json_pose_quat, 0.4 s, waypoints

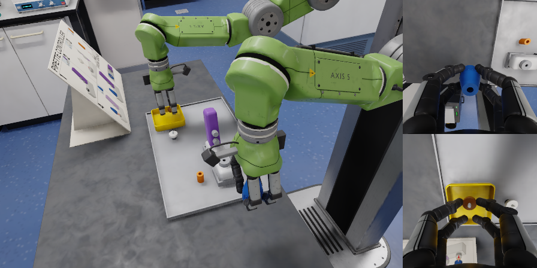R 561 -228 53, 0 0 -100, 0 100 0, 22, tips 18 -19 146, 18 19 146, -18 12 144, -18 -12 144. L 466 228 136, 0 0 -100, 0 -100 0, 17, tips 18 16 146, 18 -16 145, -18 -15 145, -18 15 145. Base. Camera 622 532 570, -16 -75 -65, -96 27 -7
{"right": {"position": [0.561, -0.228, 0.053], "rotation": [0.000, 0.000, 1.000, 0.000], "gripper": 0.022, "thumb": [0.018, -0.019, 0.146], "index": [0.018, 0.019, 0.146], "middle": [-0.018, 0.012, 0.144], "ring": [-0.018, -0.012, 0.144]}, "left": {"position": [0.466, 0.228, 0.136], "rotation": [0.001, -1.000, -0.002, 0.001], "gripper": 0.017, "thumb": [0.018, 0.016, 0.146], "index": [0.018, -0.016, 0.145], "middle": [-0.018, -0.015, 0.145], "ring": [-0.018, 0.015, 0.145]}, "base": [0.000, 0.000, 0.000]}

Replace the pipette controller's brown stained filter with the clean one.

{"right": {"position": [0.562, -0.228, 0.031], "rotation": [0.001, 0.000, 1.000, -0.001], "gripper": 0.007, "thumb": [0.018, -0.013, 0.144], "index": [0.018, 0.010, 0.143]}, "left": {"gripper": 0.002, "thumb": [0.018, 0.009, 0.142], "index": [0.019, -0.005, 0.141], "middle": [-0.017, -0.006, 0.142], "ring": [-0.017, 0.006, 0.142]}}
